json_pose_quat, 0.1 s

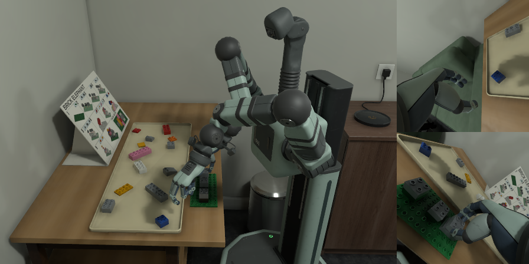R 334 -50 837, -1 1 -100, 95 -32 -1, 26, tips 13 19 104, 20 58 105, 5 58 105, -9 36 47. L 472 175 919, 0 0 -100, -91 -42 0, 42, tips 13 -12 104, 20 -66 105, 6 -67 105, -8 -34 55. Base. Camera 674 980 1586, -26 -84 -48, -96 29 0
{"right": {"position": [0.334, -0.050, 0.837], "rotation": [0.005, -0.812, -0.584, 0.002], "gripper": 0.026, "thumb": [0.013, 0.019, 0.104], "index": [0.020, 0.058, 0.105], "middle": [0.005, 0.058, 0.105], "ring": [-0.009, 0.036, 0.047]}, "left": {"position": [0.472, 0.175, 0.919], "rotation": [0.000, 0.841, -0.540, 0.002], "gripper": 0.042, "thumb": [0.013, -0.012, 0.104], "index": [0.020, -0.066, 0.105], "middle": [0.006, -0.067, 0.105], "ring": [-0.008, -0.034, 0.055]}, "base": [0.000, 0.000, 0.000]}

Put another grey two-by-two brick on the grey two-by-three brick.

{"right": {"position": [0.335, -0.050, 0.836], "rotation": [-0.001, -0.807, -0.591, -0.005], "gripper": 0.011, "thumb": [0.016, 0.048, 0.094], "index": [0.018, 0.043, 0.101], "middle": [0.004, 0.043, 0.099], "ring": [-0.009, 0.036, 0.046]}, "left": {"gripper": 0.043, "thumb": [0.013, -0.011, 0.104], "index": [0.020, -0.067, 0.105], "ring": [-0.008, -0.033, 0.056]}}
